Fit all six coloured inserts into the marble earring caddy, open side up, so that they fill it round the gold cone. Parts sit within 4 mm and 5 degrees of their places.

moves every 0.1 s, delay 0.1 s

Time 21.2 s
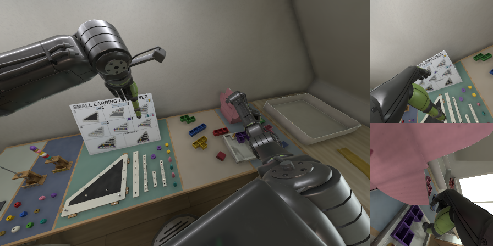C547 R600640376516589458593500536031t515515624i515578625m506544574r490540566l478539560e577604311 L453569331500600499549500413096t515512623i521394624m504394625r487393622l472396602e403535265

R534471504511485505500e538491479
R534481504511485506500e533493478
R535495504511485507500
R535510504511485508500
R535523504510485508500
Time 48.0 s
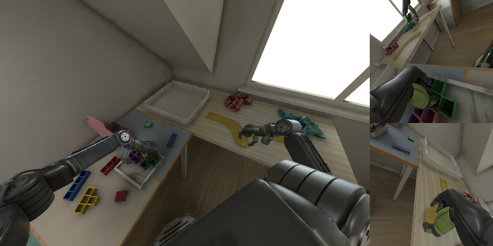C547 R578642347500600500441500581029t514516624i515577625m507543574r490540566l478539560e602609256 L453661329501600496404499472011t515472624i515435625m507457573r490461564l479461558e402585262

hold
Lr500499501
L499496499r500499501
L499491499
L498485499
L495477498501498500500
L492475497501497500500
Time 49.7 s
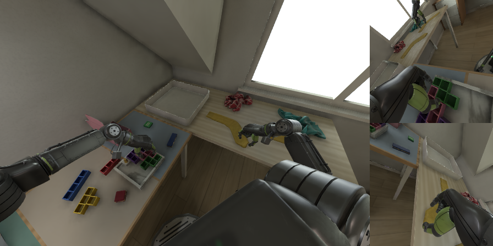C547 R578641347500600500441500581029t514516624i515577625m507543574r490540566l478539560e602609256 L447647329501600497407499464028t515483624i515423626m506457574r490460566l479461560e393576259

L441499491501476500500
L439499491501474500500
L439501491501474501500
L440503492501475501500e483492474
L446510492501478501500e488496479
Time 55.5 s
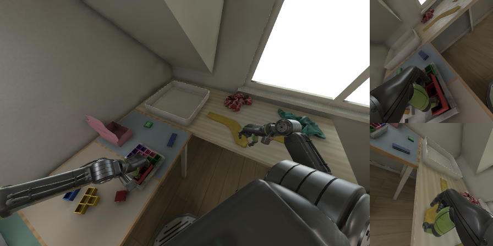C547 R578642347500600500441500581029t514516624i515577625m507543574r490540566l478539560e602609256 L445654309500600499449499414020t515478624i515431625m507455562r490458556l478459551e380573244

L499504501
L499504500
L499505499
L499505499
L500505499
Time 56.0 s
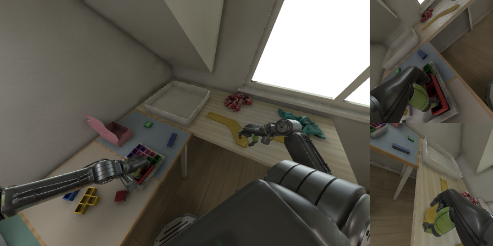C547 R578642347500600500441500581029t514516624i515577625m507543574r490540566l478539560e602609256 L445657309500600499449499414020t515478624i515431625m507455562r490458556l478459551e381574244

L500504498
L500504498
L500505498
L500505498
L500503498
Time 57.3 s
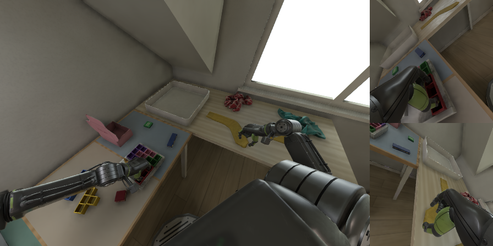C547 R578642347500600500441500581029t514516624i515577625m507543574r490540566l478539560e602609256 L446661309500600499449499414022t515479624i515429625m507455562r490458556l478459551e381577244

Lt500506500i500493500m500501504r500501502l500501501
Lt500504500m500501506r500501506l501502505
Li500497500m500500506l501502504
Lm500500506l501501506
Lm500500505r500500502
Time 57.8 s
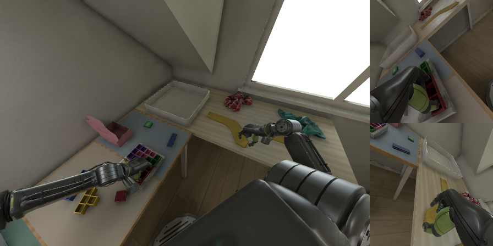C547 R578641347500600500441500581029t514516624i515577625m507543574r490540566l478539560e602609256 L446661309500600499449499414030t515485624i515422625m507456570r490459562l479461556e382577244

L499498499m500501504r500500502
L499494499r500500502l500500502
L500488499r500500502
L496481497500499500500
L489476494500497500500r500501501
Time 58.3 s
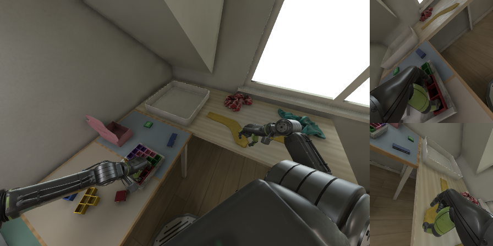C547 R578642347500600500441500581029t514516624i515577625m507543574r490540566l478539560e602609256 L445658308500600499449499414030t515485624i515422625m507457574r490459565l479461560e381576244

L475479487500494500500
L460487480501492500500m500500501r500500501e480486465
L450494475501490500500
L446498473500488499500
L444500472500488500500
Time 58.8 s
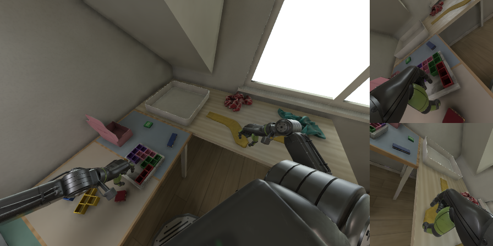C547 R578641347500600500441500581029t514516624i515577625m507543574r490540566l478539560e602609256 L427651299500600500462500408030t515485624i515422625m507457574r490460566l479461560e372568228

L445500473500488500500
L445499473500488500500e494487457
L445500473500488500500
L450503476500489500500
L457509478499490501500
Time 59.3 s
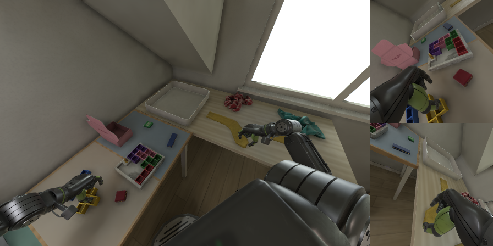C547 R578642347500600500441500581029t514516624i515577625m507543574r490540566l478539560e602609257 L397651285501600501484501401030t515485624i515422625m507457575r490460566l479461560e368563203

L471511486499494501500
L486511493500497500500
L496507498
L499503499
hold
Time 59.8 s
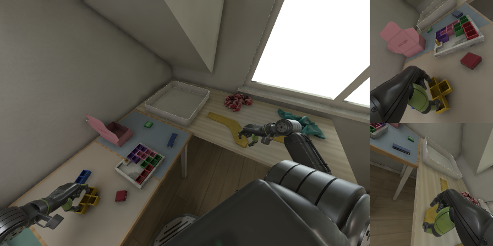C547 R579642347500600500441500581029t514516624i515577625m507543574r490540566l478539560e602609256 L386656280500600500492500400030t515485624i515422625m507457575r490460566l479461560e368564195

hold
L499502502500501500500
L499505503
L499508503499501501500
L499510501
L500511500500500500500
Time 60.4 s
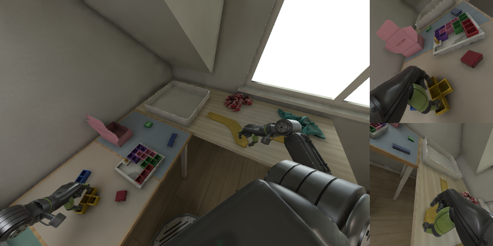C547 R579642347500600500441500581029t514516624i515577625m507543574r490540566l478539560e602609257 L386659281499600499490499400030t515485624i515422625m507457575r490460566l479461560e368565198

L500510499
L500507499
L500505500
hold
hold
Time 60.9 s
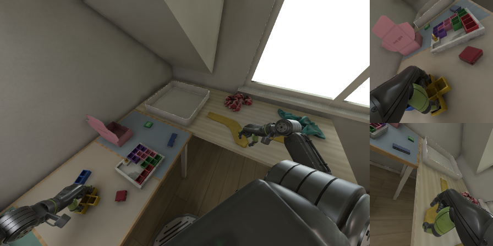C547 R579642347500600500441500581029t514516624i515577625m507543574r490540566l478539560e602609257 L386664281500600500491500400030t515485624i515422625m507457575r490460566l479461560e368568199

L499499499
hold
Lt500495500i500505500
hold
Lt500495500i500505500
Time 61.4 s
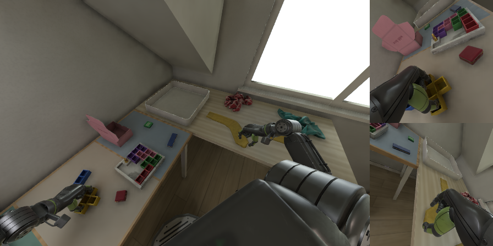C547 R579642347500600500441500581029t514516624i515577625m507543574r490540566l478539560e602609257 L386664281500600500491500400026t515482624i515425625m507457575r490460566l479461560e368568199

Lt500496500i500505500
Lt500496500
Lt500496500i500505500
Li501503499m500500499
Lt501493498i501507498m500500497r500500498l500500498
L500498500t501489497i501511497r500500497l501500497
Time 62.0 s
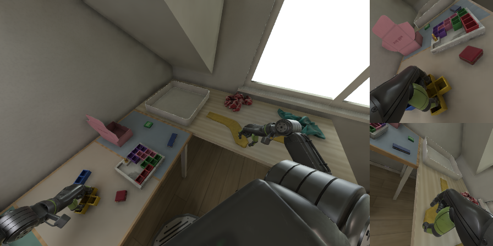C547 R579642347500600500441500581029t514516624i515577625m507543574r490540566l478539560e602609257 L386664281500600500491500400020t515479625i515430625m507457574r490460566l479461560e368568199

L500493500m500500497r500500497
L501486501500499500500t501489498m500500497r500500497l501499497
L506477505500495500500m500500497r500500497
L514470510500491500500m500500497r500500497l500500498
L525468520500483500500i502511498m500500497r500500497l500500498e500503510
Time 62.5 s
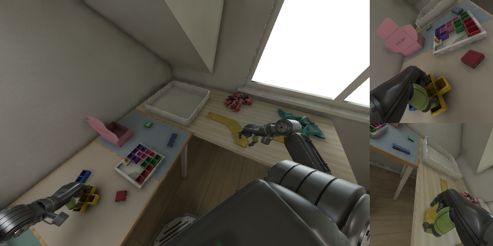C547 R579642347500600500441500581029t514516624i515577625m507543574r490540566l478539560e602609257 L388656282500600500496500400019t515477624i515430625m507457569r490460561l479460555e368566197

L535470529500475500500e500509528
L541478535501470500500m500500497r500499497l500499498e503516547
L542487536501468500500
L542495536500468500500
L543499535500469500500m500499498r500499499l500499499
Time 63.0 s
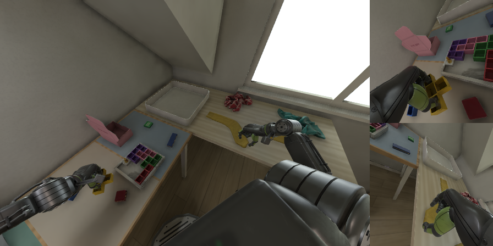C547 R578641347500600500441500581029t514516624i515577625m507543574r490540566l478539560e602609257 L405645297500600500538500408019t515477624i515430625m507457565r490459557l479459552e370572216

L543501534500469500500e538525572
L540503532500470500500e544521565
L535508527500474500500m500499499r499499499e544520551
L526514519500481500500e538519534
L514515510501489500500e524513518
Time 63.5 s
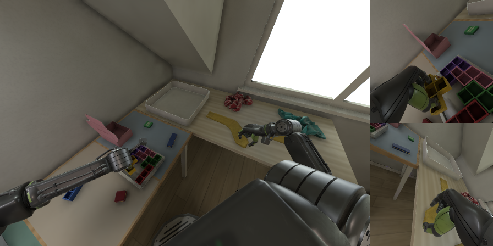C547 R578642347500600500441500581029t514516624i515577625m507543574r490540566l478539560e602609256 L427647315500600500581500442019t515477624i515430625m507455563r490458556l478458551e389585250

L504512503e511508506
L499506499
L499501498500500500500
hold
hold
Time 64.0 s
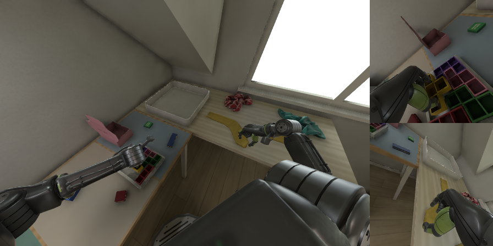C547 R578642347500600500441500581029t514516624i515577625m507543574r490540566l478539560e602609256 L431652318500600500587500450020t515477624i515430625m507455562r490458556l478458551e396589255

L500499499
L500501497501501500500
L500503496502501499500
L500504497
L500504498
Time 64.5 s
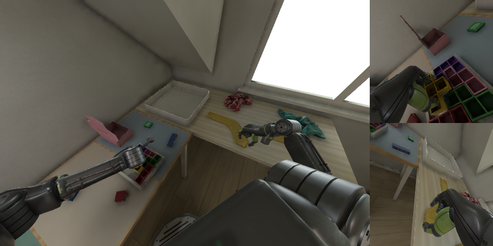C547 R578642347500600500441500581029t514516624i515577625m507543574r490540566l478539560e602609256 L431653317501600502586500449020t515477624i515430625m507455562r490458556l478458551e395590254

L500504499
L501504500
L501505500
L501506500
L500498499
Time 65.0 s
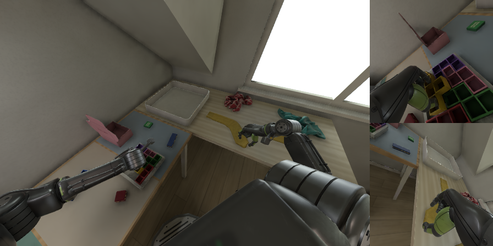C547 R578642347500600500441500581029t514516624i515577625m507543574r490540566l478539560e602609256 L431656318501600502586500450020t514477624i515430625m507455562r490458556l478458551e396591254

L501497500
hold
hold
hold
hold
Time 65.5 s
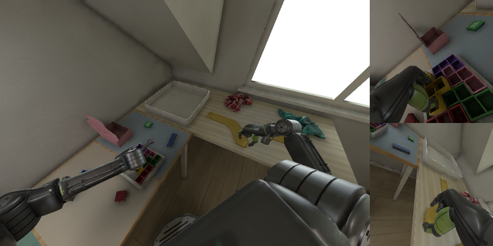C547 R578642347500600500441500581029t514516624i515577625m507543574r490540566l478539560e602609256 L431655318501600502586500449020t514477624i515430625m507455562r490458556l478458551e396591254

L500498500
L501497500500500501500t503490499
L501495500498499503500
L500495500495499505500
L500496500495499506500
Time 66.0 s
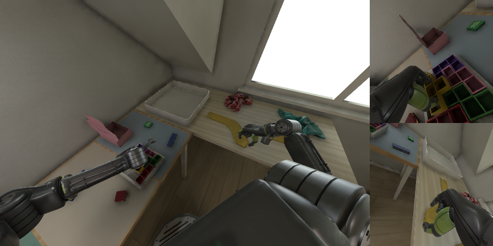C547 R578642347500600500441500581029t514516624i515577625m507543574r490540566l478539560e602609256 L432654318497600498587502450020t516478625i515430625m507455562r490458556l478458551e398591256

L501498499495499507500
hold
hold
L499499499
hold
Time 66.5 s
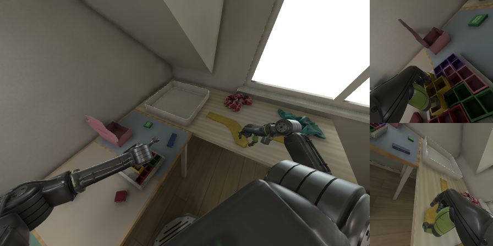C547 R578642347500600500441500581029t514516624i515577625m507543574r490540566l478539560e602609256 L431654318491599493587505451020t516478625i515431625m507455562r490458556l478458551e401591258

hold
L499499499500501498500
L498500498501501497500
L497501498501501496500
L497502498501502496500
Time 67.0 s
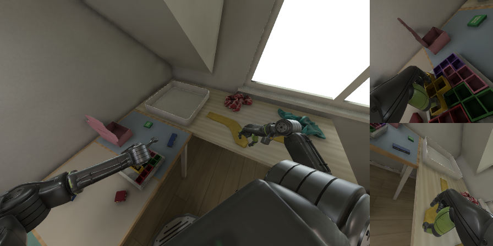C547 R578642347500600500441500581029t514516624i515577625m507543574r490540566l478539560e601609256 L431654318494600494586503450020t516478625i515431625m507455562r490458556l478458551e399591257

L499502499
L500503499500500499500
L501504500
L501505500t500489498
L500505499
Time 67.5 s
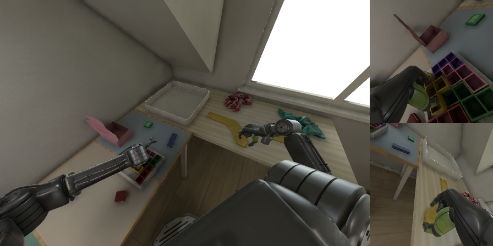C547 R578642347500600500441500581029t514516624i515577625m507543574r490540566l478539560e602609256 L431657318497600494586500449020t516478625i515431625m507455562r490458556l478458551e399592256

L499505498
L500505499
L500504499
L500504499501501500500
L500504499
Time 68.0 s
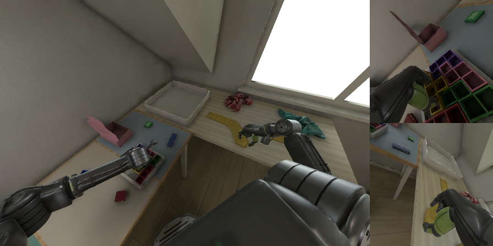C547 R578642347500600500441500581029t514516624i515577625m507543574r490540566l478539560e602609256 L431659318497600494586500449020t515478625i515430625m507455562r490458556l478458551e399593256

L500503499500500500500
L500502499
hold
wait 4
L499500498
Le500497502
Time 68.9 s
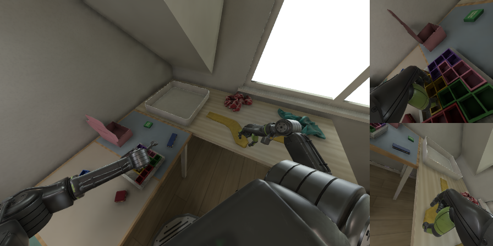C547 R578642347500600500441500581029t514516624i515577625m507543574r490540566l478539560e602609256 L431661318497600495586500448020t515478625i515430625m507455562r490458556l478458551e400594256

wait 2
Lt501491498i501508498
Lt500497499i500503499
Lt500501500i500499500
Lt500503500i500497500
Lt500505500i500495500
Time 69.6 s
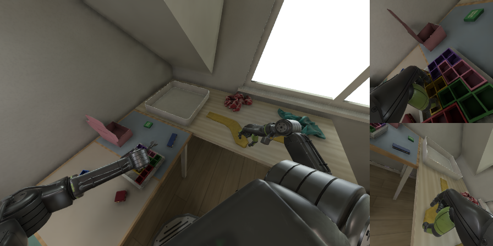C547 R578642347500600500441500581029t514516624i515577625m507543574r490540566l478539560e602609256 L431661318497600495586500448022t515479624i515429625m507455562r490458556l478458551e400593256

Lt500506500i500493500m500501505r500502503l500501503
Lt500504500i500495500m500501506r500502506
Lm500500506r500500505l501503504
Lm500500506r500500503l501502503
Lm500500505r500500502l501501503
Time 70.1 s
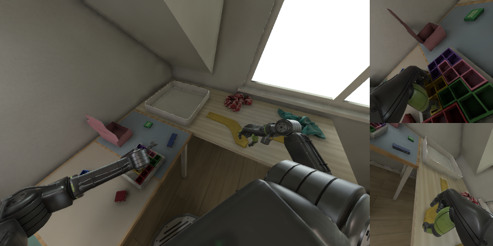C547 R578642347500600500441500581029t514516624i515577625m507543574r490540566l478539560e602609256 L431661318497600495586500448031t515485624i515422625m507456569r490459562l478461555e400593256

L500498499m499501504r500500502
L500493499t500499500r500500502l501500502
L499486499m500500501r500500502
L498478499r500500502l500500501
L496473498500502500500l500499501
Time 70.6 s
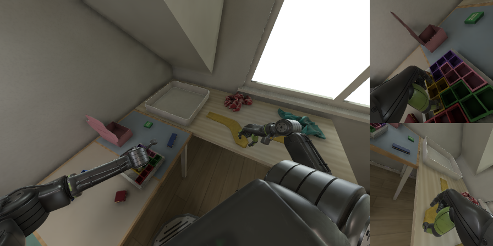C547 R578642347500600500441500581029t514516624i515577625m507543574r490540566l478539560e602609256 L431657318497600495586500448030t515484624i515422625m506456574r490459565l479461559e399592256

L485473495500507500500
L472478492501514499500e468479479
L458487489501521499500r500501500e459477464
L449495485501525499500e457478451
L446498484501527499500e461478444
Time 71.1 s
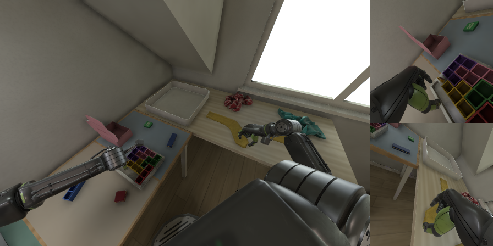C547 R578642347500600500441500581029t514516624i515577625m507543574r490540566l478539560e602609256 L414647313497600497567500426030t515484624i515422625m506456574r490460566l479461559e381580240

L445499483501528499500e468478443
L445499484500528498500e475477445
L447500484500528498500e483478453
L452501486501525498500e489479464
L461503489501521498500e494481481
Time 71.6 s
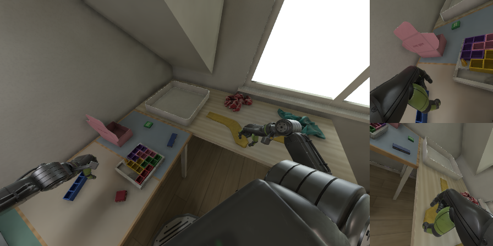C547 R579642347500600500441500581029t514516624i515577625m507543574r490540566l478539560e602609257 L386648305499600499522499402030t515484624i515422625m506456574r490460566l479461559e369569215

L466503491500519499500e497483492
L470506492500516499500e498487496
L474510492501513499500e499495500
L476513493500512500500e501509499
L481511495500510500500
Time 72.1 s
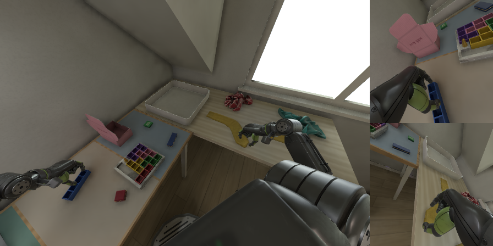C547 R579641347500600500441500581029t514516624i515577625m507543574r490540566l478539560e602609256 L370650301500600500496500400030t515484624i515422625m506456574r490460566l479461559e368563212

L490514496500506499500
L496511497
L499503499501501500500
hold
L501499499
